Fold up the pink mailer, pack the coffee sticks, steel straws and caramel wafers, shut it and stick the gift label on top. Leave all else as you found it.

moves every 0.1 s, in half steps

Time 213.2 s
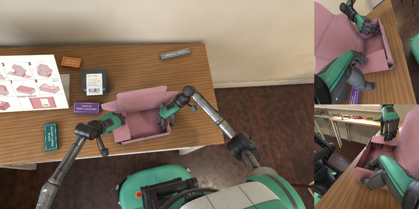C570 R545766310505581442402491480007t519530624i525552625m505553624r488554621l473554609e615717282 L481754304494600505417498444073t515498624i521410625m504409625r488408622l473408608e434689214

hold
R504532499 Li500499501
R510516503 Lm501503502
R513502506
R513502506 Lm501503502
R511506505
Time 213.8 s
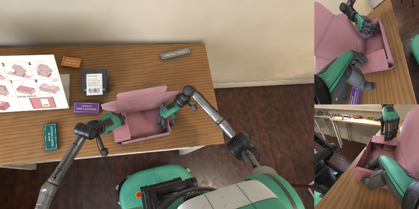C570 R546766310506581441402492479005t517532623i525552625m505553624r488554621l473554609e616717282 L480754304495600505417498444074t515498624i521409626m505408625r488408622l473408608e433689214

hold
R509508505
R509510505 Li499501500
Lm500504502
hold
Lm499504502
hold
Li500501499
hold
R509516505 Li501501500
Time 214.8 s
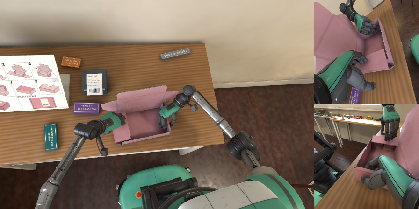C570 R546766310506581442403492479005t517533623i525552625m505553624r488553621l473554608e616717282 L481754304494600505417498444073t515498624i520410625m504409625r488408622l473408608e434689214

R509522505 Li501500500
R511526505
R511530505 Li500499500
R512534503 Lm500505501
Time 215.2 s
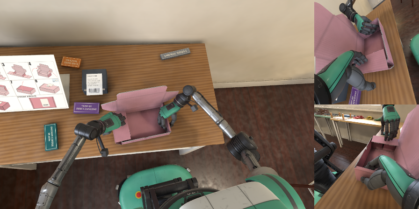C570 R546766310506582442403492478005t518533623i525552625m505553624r488553620l473554608e615717283 L481754304494600505417498444073t515498624i521410625m503408625r488408622l473408608e434689214

R512534503 Lm501505501
R512536503
hold
L496526499
hold
Li500501501m502506502
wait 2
R510536501
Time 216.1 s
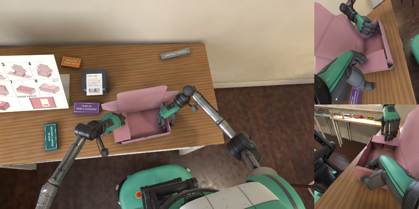C570 R546766310506582443403492478005t520533623i525552625m505553624r488553620l473554608e615717283 L481754304494600506417498444074t515498624i521409626m503408625r488408622l473408608e434689214

Lm502506501
hold
Lm503507501
hold
R510534501
R512524503486508498500 Li499500500
R512514503488508499500
R512506503492508500500
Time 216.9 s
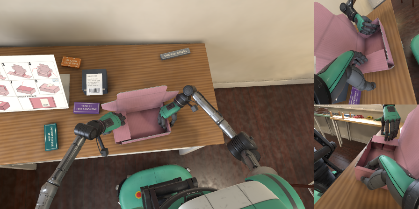C570 R546766310506582443403492478004t519533623i525552625m505553624r488553621l473554608e616717282 L481754304495600505417499444074t515498624i522409626m504408625r488408622l473408608e434689214

R512504503494508500500 Li498501499
R509504505t502533484i494481491m500490496 L495524495
Lm501507501
hold
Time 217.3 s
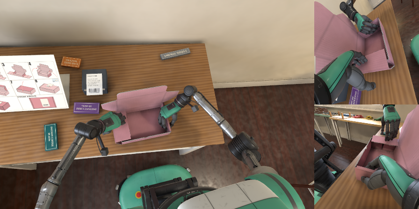C570 R546766310505582443403492479003t518534623i523553625m505553625r488553621l473554608e617717282 L481754304494600505417498444073t515498624i520410625m505409625r488408622l473408608e434689214

Li501500500
hold
R509508505 Li501499501
Lm500507502
Li501499501
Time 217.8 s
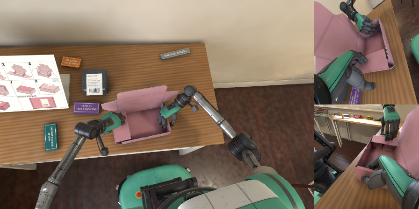C570 R546766310505582443403492479003t518534623i523553625m505553625r488553621l473554608e617717282 L481754304494600505417498444074t515498624i520409626m505408625r488408622l473408608e434689214

Ri496479490m500488494r500497499l499500500
Lm499508501
hold
R509514507490506497500l501500500 Li502499500
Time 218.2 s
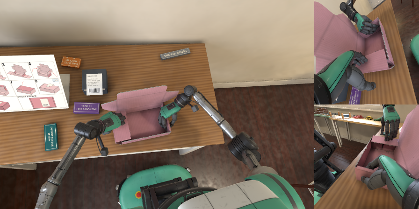C570 R546766310505582443403492479003t518534623i523552626m508552625r487553621l471554608e617717282 L481754304495600505417498444074t515498624i520409626m505408625r488408622l473408608e434689214

R509520507484506498500
R509526507480506496500
R509530507478506496500t502534484m497490495
R510534507479508494500
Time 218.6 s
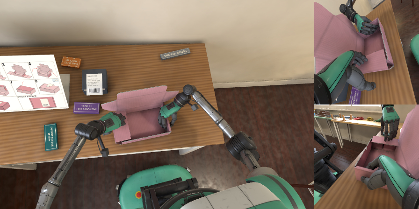C570 R546766310506581441403491478003t519534623i522552626m505552625r487552620l472554608e614716283 L481754304494600505417498444074t515498624i522408626m503408625r488408622l473408608e434689215

R510534507 L494526498i501501499
R510534507 L494528498m502509501
Li500502500
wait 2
R509534507 Li499501500m503509501
hold
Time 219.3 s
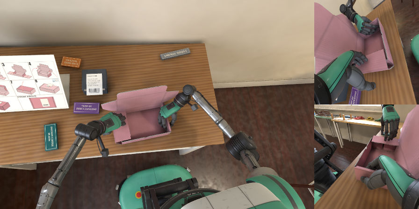C570 R546766310506581441403491478003t519534623i522552626m503552625r487552620l472554608e614716283 L481754304494600506417498444074t515498624i522409625m503408625r488408622l473408608e434689215

Li498502500
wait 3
R509532507 Lm503510501
hold
Lm504510501
Li500501501
hold
hold
L498528493490514497500t500497500i500501500m500503500r500503500l500501500
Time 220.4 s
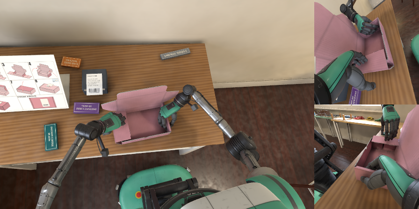C570 R546766310506581441403491478003t519534623i522552626m503552625r487552620l472554608e614716283 L481754304494600506417498444073t515497624i521409626m505409625r488408622l473408608e434689214

L501528490491528489500t500490501i500504500r500505500l500504501
L505524489490534485500t501478499i500511500m500505500
L507520490492534483500t501475498i500514500m501507500r500504500l499501500
L508516492495532482500t502469494i500520499m501511500r500504500l499500499
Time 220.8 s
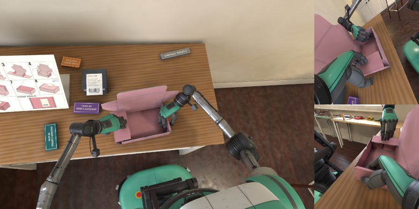C570 R546766310506581441403491478003t519534623i522552626m503552625r487552620l472554608e614716283 L482755301508600504408509462050t516479624i520414626m504413625r488413622l473416611e435692216

L511516491497528482500t501476494i501520498m500513499r500505500l499501499
L517516484499520483500t499517502i502501500m500503501l499499499
L527516477499512483500t500522503i502499500m500501501r500504500l499501499
L531514478500506484500t500528503i501494500m500498501l499498498
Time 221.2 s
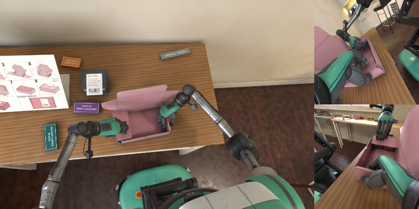C570 R546766311506581441403491478003t519534623i522552626m503552625r487552620l472554608e614716283 L486756297522597502406522475042t515479624i521422625m504421625r488419622l473420611e436695216

L530512483502502486500t500507500i501500500m500502500r500504500l500502498
L528514496499500496500t500497499i500501500l499499498
L526518505496500507500t500495500i500502500m500503500l500495499
L519520507494502521500t500492500i499503500m500501500r499504500l500499499
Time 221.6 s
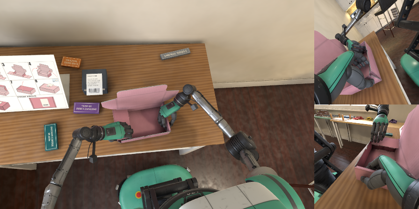C570 R546766311505581441403491479003t519534623i522552626m503552625r487552620l472554608e614716283 L492759294526597503406526476050t515487624i522422625m504422625r488422622l472419610e437696214

R512534501 L508518508491502531500t500492500i499503500r499504500l500506499
L504522509483502531500t500492499i500504500m500502500r500505500l500508500
L502524509476502525500t500494499i500504500m500504500r500504500l500506500
L495524509471502513500t500495500i500504500m500505500r500502500l500504500
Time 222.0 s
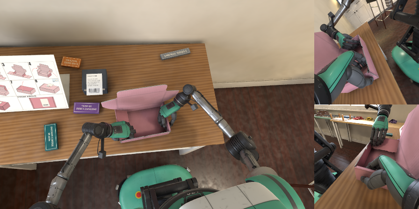C570 R546766311505581441403491479003t519534623i522552626m503552625r487552620l472554608e614716283 L493762294505600492403503476040t515480624i521426625m504424625r487427622l473425609e438697221

L493522510464502502500t500495500i500503500l500504500
L492516512462500494500t500495500i500503500m500503500r500501500l500504500
L492512512463500492500t500496499i500504499m500503500l500504500
L491512510461500489500t500496499i500504499m500503500l500503500e529510552
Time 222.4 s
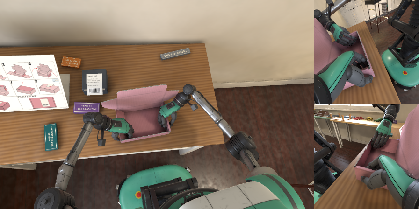C570 R546766311505581441403491479003t519534623i522552626m503552625r487552620l472554608e614716283 L492765294507594467403499477030t515474624i521430625m504428625r487427622l473430609e444701231

L491512510462500489500i500504500m500503500l500503500
L491512510461500489500t500498500l500501500
L492512508465500490500t500497500m500503500
L492512506477500493500t500496499i500503499m500504499r500502500l499501500
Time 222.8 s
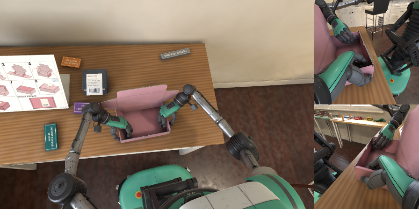C570 R546766311505581441403491479003t519534623i522552626m503552625r487552620l472554608e614716283 L491765295515581444403502477025t516472623i520433625m504430625r487427622l474430609e452703242

Lt500494499i500504499m500504499l499501500
Lt501493499i500504499m500504499
Lm500504499r500503499
Lt501492498i500504499m500505499
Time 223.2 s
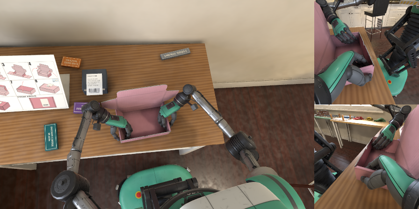C570 R546766311505581441403491479003t519534623i522552626m503552625r487552620l472554608e614716283 L491765295516580442403502477021t515470623i520435624m504431625r487428622l473429609e453703243

L495512503t501491498i500505499m500506499
L499518504t501490497i500506499l500502500
L501524504t500493498i500504499
L499528502t500495499i500502500m500504499r500501500l500501500
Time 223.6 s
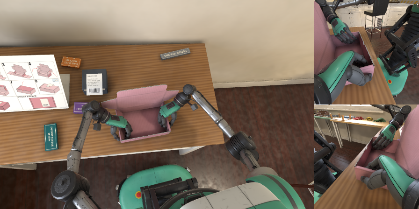C570 R546766311505581441403491479003t519534623i522552626m503552625r487552620l472554608e614716283 L491765295515581443403502477019t516470623i521437624m504433625r487430621l473431609e453703243

L499530502t499498500i500501500m500502500l499500500
L498532501t499499500i500499501
R512536501 Lt499500500m500501500
L498532499t499500500i500499500
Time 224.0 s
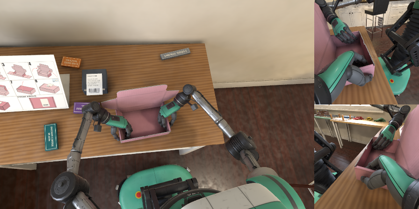C570 R546766311505581441403491479003t519534623i522553626m503552625r487552620l472554608e613716283 L491766295515583446403502477022t516472624i521436625m504433625r487430621l473431609e452704242

Lt499500500i500499500
L496532499t499500500m500501500
L497534497t499500500
L497534497i500499500
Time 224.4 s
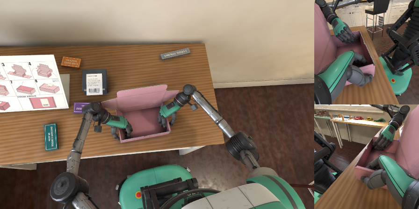C570 R546766311505581441403491479003t519535623i522553626m503552625r487552620l472554608e614716283 L491767296515584447403503477024t516473624i521435625m504433626r487430621l473431609e452704242

Lt499500500
L495534495
L495536495
hold
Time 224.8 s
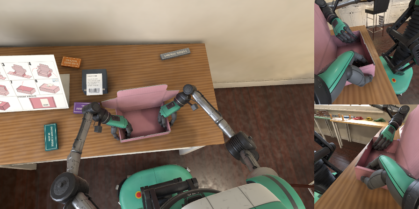C570 R546766311505581441403491479003t519535623i522553626m503552625r487552620l472554608e614716283 L491767296515584448403503477025t515474624i521434625m504433626r487430621l473431609e452704242

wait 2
Lt500495499i500502500m500502499
L496536493t501483495i500508498m500505498r501502500l500501500
L494536492t503471489i500515495m500509497r501503499
Lt504465485i499517494m500510496r501504499l500502500
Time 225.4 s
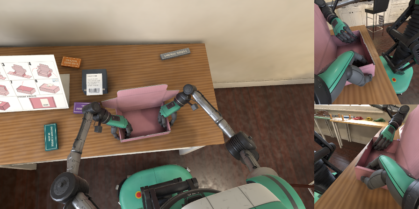C570 R546766311505581441403491479003t519535623i522553626m503552625r487552620l472554608e614716283 L491767296514585449403502477019t515471624i521438624m504435625r488432621l472431609e452704242

L494536492r500504499
L494536492t504466485i499515494m501509497l501502500
Lr500502500l501502500
Lr500502500
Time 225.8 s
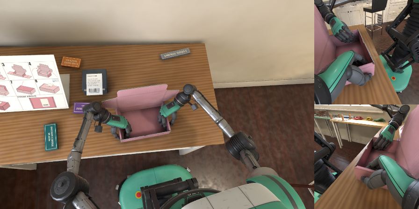C570 R546766311505581441403491479003t519535623i522553626m503552625r487552620l472554608e613716283 L491768296512585449402501480013t516468623i520441624m504439624r488435620l472434609e452703243

Ll501502500
L496536491r500502500
Lr500502500l501502500
hold
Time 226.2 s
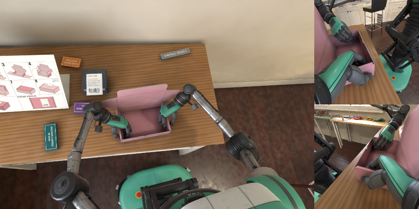C570 R546766311505581441403491479003t519534623i522553626m503552625r487552620l472554608e613716283 L491768296511585449402501480012t516468623i520442623m504440624r488438620l472436609e452703243

Lr500502500l501502500
hold
Lr500502500
Lr500502500l500501500
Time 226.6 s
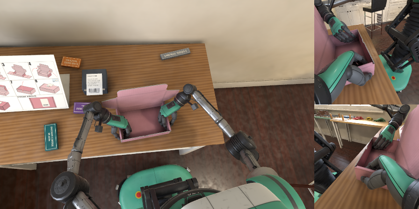C570 R546766311505581441403491479003t519534623i522553626m503552625r487552620l472554608e613716284 L491768296511585449402501480011t516468623i520442623m504441624r488439620l472438609e452703243

hold
Li500512495r500502499l501501500
Lr500503499l501502500
L493532494t501480493i500507498m500503499r500501500l501501500
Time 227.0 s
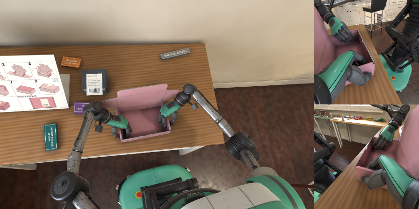C570 R546766311505581441403491479003t519534623i522552626m503552625r487552620l472554608e613716284 L491768296511585449402501480010t516467623i521443623m504441624r488440620l472439609e452703243

L493522496t500497499i499501500m500501500r500500501l500499500
L490514499t500501500i499499500m500499500r500499500l500498500
L487510503r500499500l500498500
R509536496 L486510506
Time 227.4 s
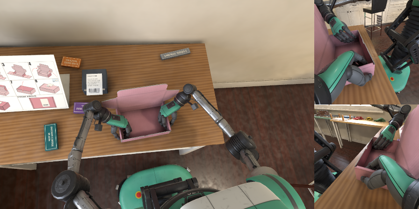C570 R546766311505581441403491479003t519534623i522553626m503552625r487552620l472554608e614716283 L491767296512583446402501480015t516470623i520440624m504439624r488438621l472438609e453703243

L483512510
L482514512t500491498i501501500m500501500l501502500
Lt501477493i500508498m500505499r500502499
Lt503466485i500514494m500508497r500504499
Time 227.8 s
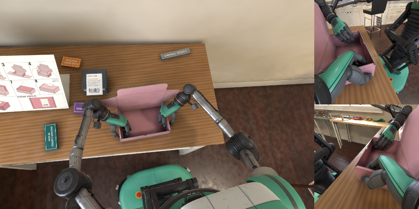C570 R546766311505581441403491480003t519535623i522553626m503552626r487552620l472554608e614716283 L490766297512582444402501480013t516468623i521441624m504439625r488438621l472438609e454703245

R511538497 Lt504466484i499515494m500508496l500503499
Lt504467484i500515494m500509496
Lr500503499
hold
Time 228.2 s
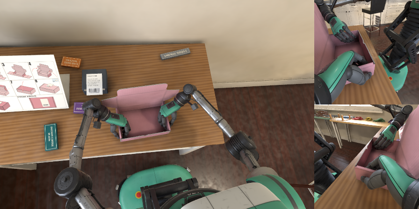C570 R546766311505581441403491480003t519535623i522553626m503552626r487552620l472554608e613716283 L489766297511582444402500482008t516465623i521443624m504441624r487440621l472441609e455703246

Lr500503499
hold
hold
L489514503481490493500
L487512503477492493500
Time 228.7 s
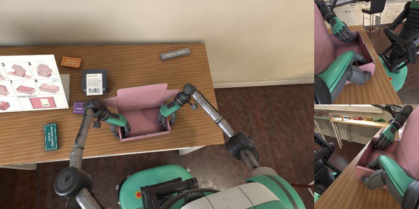C570 R546766311505581441403491480003t519535623i522553626m503552626r487552620l472554608e613716283 L489766297511581443402501482008t516465623i522443624m504442624r487441621l472441609e455703247

L487512501477490493500
hold
hold
hold
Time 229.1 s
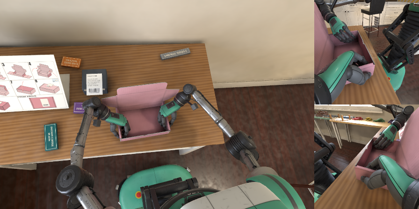C570 R546766311504581441403491480003t519535623i522553626m503552626r487552620l472554608e613716283 L489766297511580441402500483007t514465623i522443624m504442624r487441621l472441608e456703248

hold
L489512501485490494500
L489510501489490495500
L490506499493488496500
L492504500497488497500
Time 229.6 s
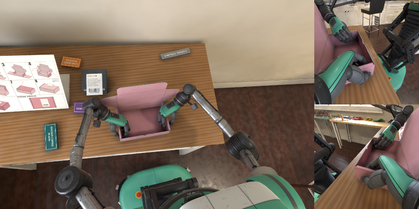C570 R546766312504581441403490480003t519535623i522553626m503552626r487552620l472554608e614716283 L489766297510581443402500482007t514464623i522443624m504442624r487441621l472441608e455703246

L492504500497490497500
Lt506466484i498516494m501509497r501503499
R514536496 L491506502
hold
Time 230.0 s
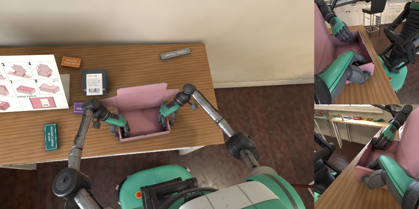C570 R546766312505581441403491479003t519535623i522553626m503552626r487552620l472554608e614716283 L489766297511582443402500481006t514463623i521443624m504442625r488441621l472441609e454703245

L493508502
Li499517492m500510496
hold
hold
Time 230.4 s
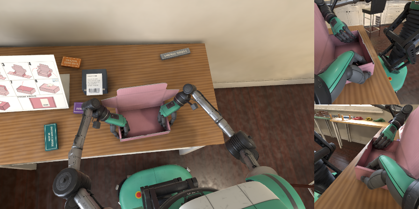C570 R546766312505581441403491479003t519535623i522553626m503552626r487552620l472554608e614716283 L489766296511582443402500481005t514463623i520443624m504442625r488441621l472441609e454703245

L493512504493492496500
L493518504489494495500
L491524504485494496500t507466482
L490530506481492495500t505467482i500516493m501508496
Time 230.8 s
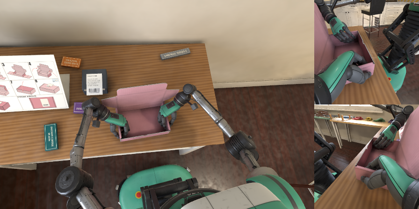C570 R546766311505581441403491480003t519535623i522553626m503552626r487552620l472554608e613716283 L489766297511581442402501483004t515463624i520444624m504444624r488443620l472441608e456703247

L491532504479490494500
L491532502
R512540495
L492532500t504467483
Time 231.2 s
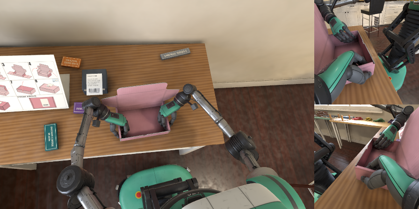C570 R546766312504581441402491480003t519535623i522553626m503552626r487552620l472554608e613716284 L489766297511581443401501483003t516464623i521445624m505445624r488444620l472441608e456703248

hold
hold
L492534498
hold
L492532498
hold
hold
L492534498
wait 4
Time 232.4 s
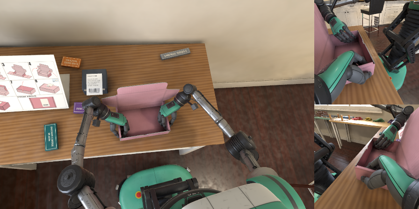C570 R546766312504581441402490480003t519535623i522553626m503552626r487552620l472554608e613716284 L489766298510581443401501484003t516464623i521446624m505445624r488444620l472441608e457703248

L493534496474490495500
L493534494474494497500
L494534492476496497500
L496532491475498499500
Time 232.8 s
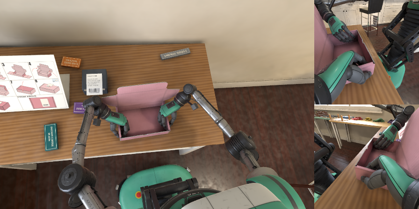C570 R546766312504581441402490480003t519535623i522553626m503552626r487552620l472554608e613716283 L489766298508581442401499486003t516463623i521445624m505444624r488444620l472441608e457703249

L496532491475498499500
hold
L498534491
hold
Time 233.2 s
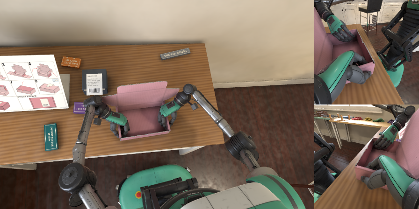C570 R546766312504581441402491480003t519535623i522553626m503552626r487552620l472554608e613716283 L488766298507580441401498486003t516462623i521444624m505444624r488443620l472441608e458703250

R512540495 L496534491
L496534491
hold
L496536491
hold
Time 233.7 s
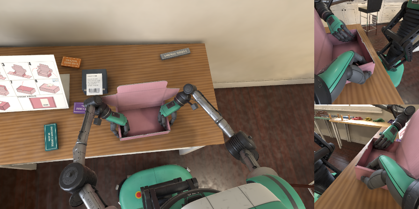C570 R546766312504581441402491480003t519535623i522553626m503552626r487552620l472554608e613716283 L489767298507581441401498487003t516462623i521444624m505444624r488443620l472441608e458703250

hold
Rt500518494i498489496m501495498r500499500 Lt501483493i500508497m500504498
Rt500501500i500499500m500499500r500499500 Lt499500500i500501500m500501500
Rt500499500i500501500m500501500r500501500l500501500 Lt500501500i500499500m500499500r500499500l500499500
Rt500499500i500501500m500502500r500502500l500502500 Lt500501500i500498500m500498500r500498500l500498500
